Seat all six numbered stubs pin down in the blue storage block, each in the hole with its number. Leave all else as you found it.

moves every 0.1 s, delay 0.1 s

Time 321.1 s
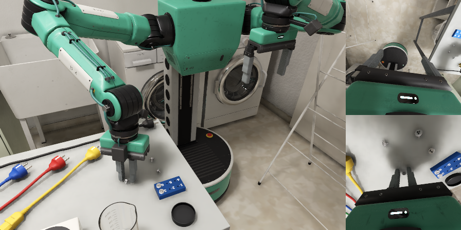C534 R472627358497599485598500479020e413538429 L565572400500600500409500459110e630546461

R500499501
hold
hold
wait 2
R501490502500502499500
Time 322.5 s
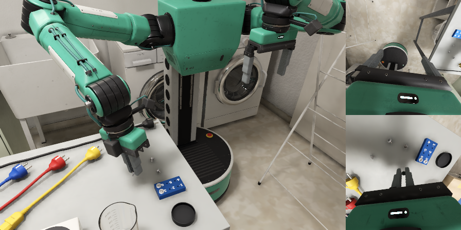C534 R478618357518598495579483442011e412538430 L565572400500600500409500459110e630546461

R514495499506520486500
R514496498507520486500
R514497498507520486500
R514497499506520487500
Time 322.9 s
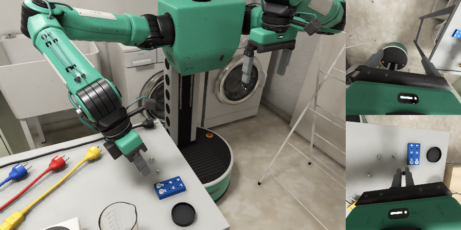C534 R484616356537593496553476418011e410542430 L565572400500600500409500459110e630546461

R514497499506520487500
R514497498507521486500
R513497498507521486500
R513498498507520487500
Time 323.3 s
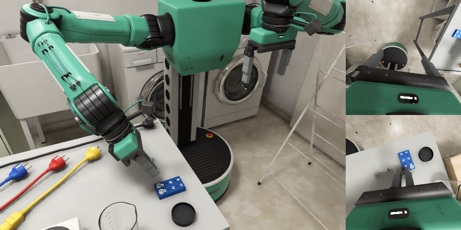C534 R491616354555583490515479403011e408545432 L565572400500600500409500459110e630546461

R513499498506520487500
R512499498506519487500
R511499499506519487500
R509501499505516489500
